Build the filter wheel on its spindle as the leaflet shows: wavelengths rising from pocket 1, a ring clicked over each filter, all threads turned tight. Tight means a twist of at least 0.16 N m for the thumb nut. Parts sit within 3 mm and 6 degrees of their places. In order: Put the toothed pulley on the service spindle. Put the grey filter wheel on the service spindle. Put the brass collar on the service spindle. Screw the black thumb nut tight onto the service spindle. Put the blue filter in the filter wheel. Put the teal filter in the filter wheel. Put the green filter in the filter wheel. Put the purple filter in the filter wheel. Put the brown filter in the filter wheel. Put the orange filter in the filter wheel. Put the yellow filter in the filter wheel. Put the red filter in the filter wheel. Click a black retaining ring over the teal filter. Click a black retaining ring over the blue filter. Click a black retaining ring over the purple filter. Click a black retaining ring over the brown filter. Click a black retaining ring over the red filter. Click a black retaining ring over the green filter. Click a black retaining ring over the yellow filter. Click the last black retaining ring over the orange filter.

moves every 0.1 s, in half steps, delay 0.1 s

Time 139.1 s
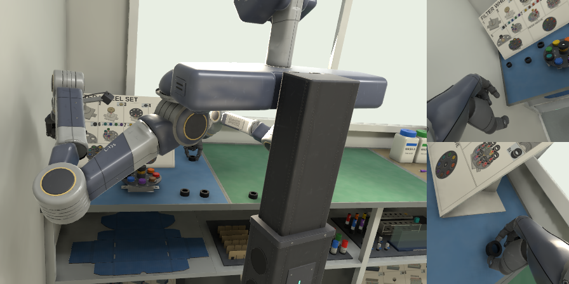C519 R493649635500600500416500554019t515522625i515569626m507543574r490540566l479539559e570598567 L408599495500600500547500412026t515482625i515425625m507457574r490460566l478461560e438587407

Rt499501500i500498500
R502496498t500506498i501494498m500500499r500500499
R502476498t501512497i502488497m500500497r500500497l500500498
R502450498502498500500t501515496i502486496l501500497
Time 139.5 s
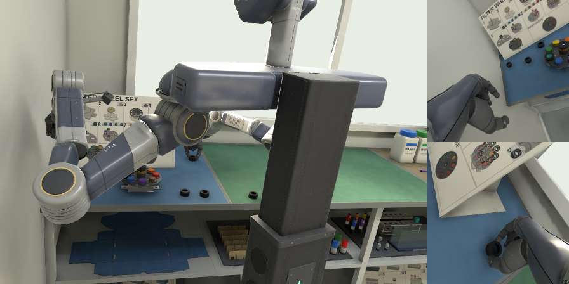C519 R493647635500600500416500554017t515524624i515567625m507543573r490540565l479539559e570597567 L408599495500600500547500412026t515482625i515425625m507457574r490460566l478461560e438587407

R501420496502490500500t501514497m500500497r500500497
R498400490500480500500t501514497i502486496m500500497r500500497l501501497
R488388474500474500500m500500497r500500497e500456524
R479390454498472500500m500500497r500500497l500500498e499456520
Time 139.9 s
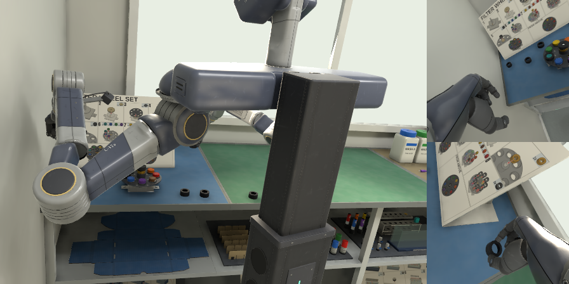C519 R491627632500600501410500543016t515524624i516567625m507544569r490540561l479540555e571591571 L408599495500600500547500412026t515482625i515425625m507457574r490460566l478461560e438587407

R468406430498472500500m500500497r500501497l500500498
R457426411500472500500
R449452397500472500500m500500497r500501498l500501498
R444474390498474500500
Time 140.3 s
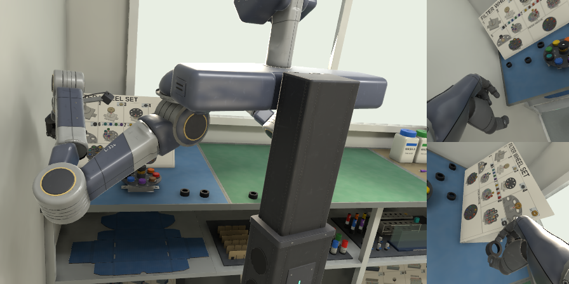C519 R482610614500600501403500523016t515524624i516567625m507544565r490541558l479540553e569587572 L408599495500600500547500412026t515482625i515425625m507457574r490460566l478461560e438587407

R442490388498474500500e471506492
R442496388498472500500m500501498r500501499l500501499e469506489
R444498388500472502500e463506488
R444500386500472502500e460506486
